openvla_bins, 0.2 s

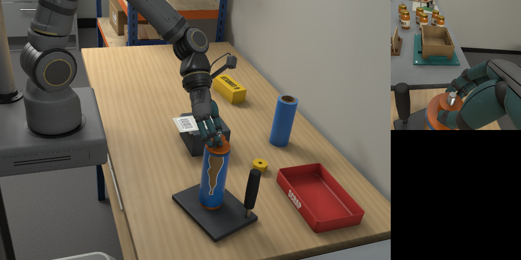R 49 18 926, 42 83 36, -29 50 -82, 21, tips 13 22 104, 20 55 105, 5 56 105. Base. Camera 707, 8 -84 -54

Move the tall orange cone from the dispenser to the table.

129 109 116 128 128 128 18 128 129 128 128 127 128 128 128 128 128 128 128
